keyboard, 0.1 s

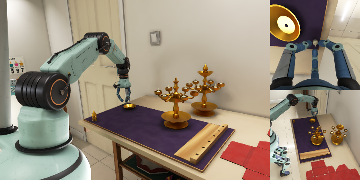R -88 375 1199, 0 100 0, -39 0 92, 23, tips 0 -19 146, 17 10 147, -17 10 147. Base. Camera 418, -1 25 97, 100 6 0

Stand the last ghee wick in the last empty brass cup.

> f1 x8 index -1 -1 0
